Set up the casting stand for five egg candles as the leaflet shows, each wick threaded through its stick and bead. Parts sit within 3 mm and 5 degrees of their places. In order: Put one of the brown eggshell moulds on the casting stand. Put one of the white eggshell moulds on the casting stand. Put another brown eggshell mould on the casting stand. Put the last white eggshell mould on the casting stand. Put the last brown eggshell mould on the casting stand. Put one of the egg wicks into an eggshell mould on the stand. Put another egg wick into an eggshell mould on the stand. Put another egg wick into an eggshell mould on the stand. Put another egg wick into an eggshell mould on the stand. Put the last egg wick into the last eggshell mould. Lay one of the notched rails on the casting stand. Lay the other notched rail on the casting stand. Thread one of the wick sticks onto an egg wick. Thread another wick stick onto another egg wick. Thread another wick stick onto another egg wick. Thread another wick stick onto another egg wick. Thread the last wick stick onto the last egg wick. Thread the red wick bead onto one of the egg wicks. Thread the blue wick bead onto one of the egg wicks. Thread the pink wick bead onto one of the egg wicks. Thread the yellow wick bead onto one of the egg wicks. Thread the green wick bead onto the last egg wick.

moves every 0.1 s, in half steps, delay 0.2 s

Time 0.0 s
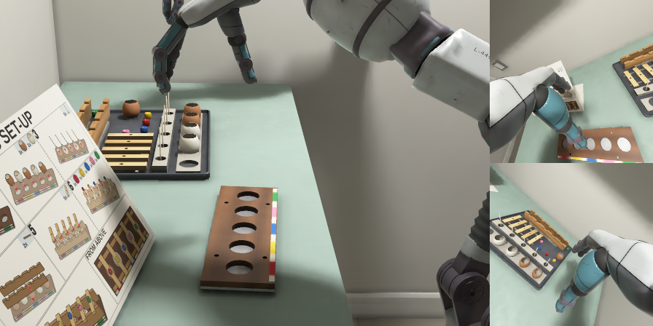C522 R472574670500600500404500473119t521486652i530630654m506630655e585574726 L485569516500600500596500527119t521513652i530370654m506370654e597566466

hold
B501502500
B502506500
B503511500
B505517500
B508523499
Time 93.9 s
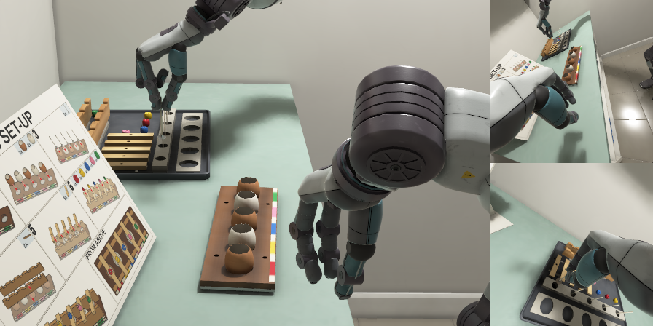C522 R459598572493600499400493499000t521544653i525563655m509554591e550526672 L527601418500600500541500409020t521462653i530422655m506422654e644562388

R532494421502502500500
R537498409
R539500403e460512439
R539502403500502498500e458510433
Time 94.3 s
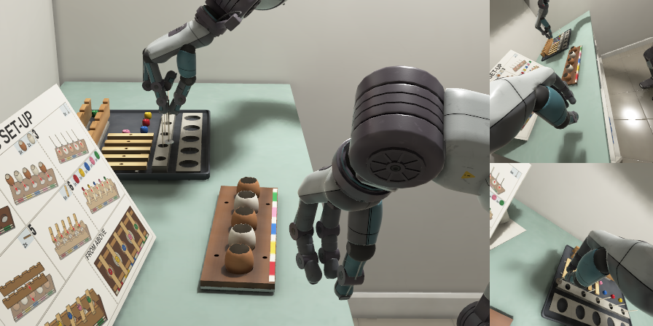C522 R465597557493600500400493500000t521544654i525563655m509554591e543528663 L527601418500600500541500409020t521462653i530422655m506422654e644562388

R539502403e460514429
R541506403500502500500e462518425
R539502401e464516421
R539502401e467516415
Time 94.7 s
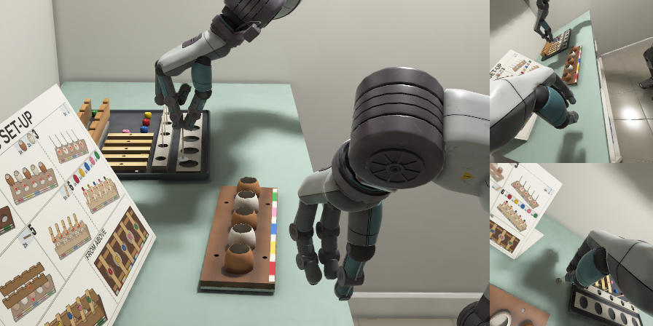C522 R474597536493600499400493502000t521544654i525563655m509554591e535531647 L527601418500600500541500409020t521462653i530422655m506422654e644562388

R539502403502502500500e471516413
R541504403e475516409
R541504401500502500500e477516409
R541504401e481516407
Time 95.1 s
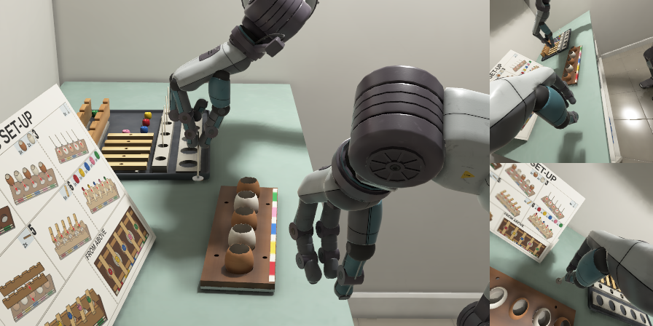C522 R483598514493600500400493503000t521544654i525563655m509554591e528535629 L527601418500600500541500409020t521462653i530422655m506422654e644562388

R539504403e485516406
R539500403500502500500e489512404
R539504407e493512406
R537504413e497512412
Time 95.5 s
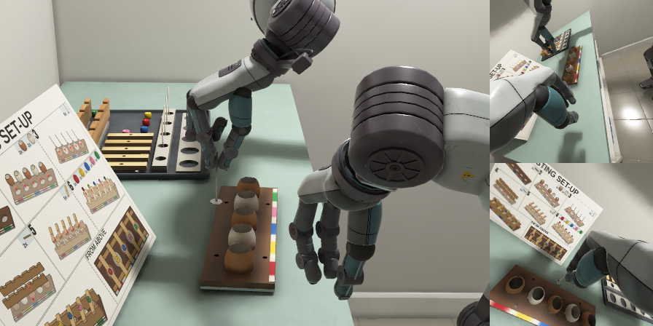C522 R491598493493600500400493504000t521544654i525563655m509554591e524538608 L527601418500600500541500409020t521462653i530422655m506422654e644562388

R530504427e500510426
R524504443e502508440
R517506461498502500500e503506458
R511508474
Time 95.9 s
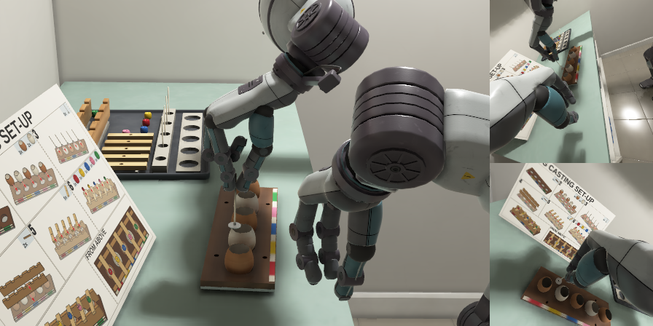C522 R498600477493600501400493504000t521544654i525563655m509554591e524540591 L527601418500600500541500409020t521462653i530422655m506422654e644562388

R504508488
R502510496
R500508500
R500506500
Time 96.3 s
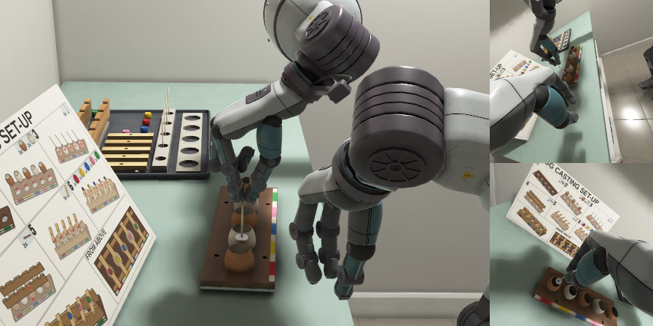C522 R500601473493600500400493505000t521544654i525563655m509554591e525542587 L527601418500600500541500409020t521462653i530422655m506422654e644562388

hold
R500502500
hold
hold
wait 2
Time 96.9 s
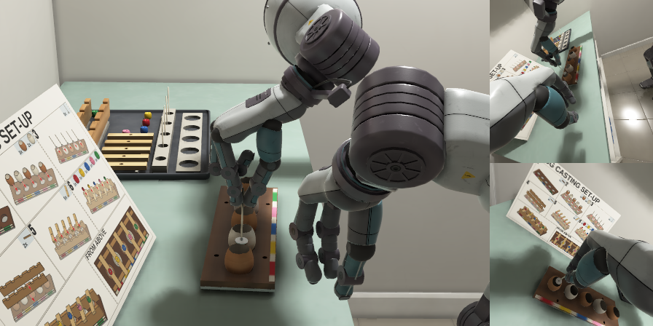C522 R500602473493600500400493505000t521544654i525563655m509554591e525542587 L527601418500600500541500409020t521462653i530422655m506422654e644562388

hold
R498504500
R496508500
R496518500
R498526500
R498530500
R498528500
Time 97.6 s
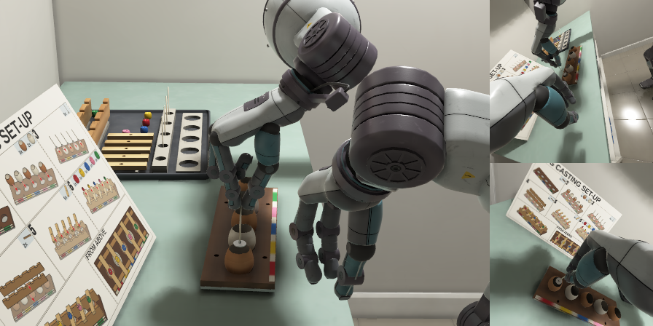C522 R499605473494600500400494505000t521544654i525563655m509554591e526544587 L527601418500600500541500409020t521462653i530422655m506422654e644562388

R500530500e502508498
R500530500
R500524500
R500520500
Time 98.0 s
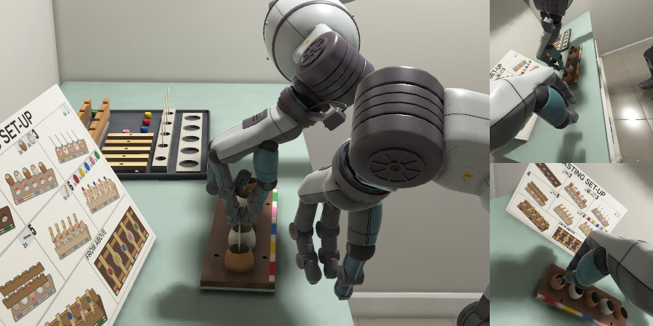C522 R499612473493600500400493505000t521544654i525563655m509554591e526547587 L527601418500600500541500409020t521462653i530422655m506422654e644562388

R500514500
R500506500
hold
R500504500
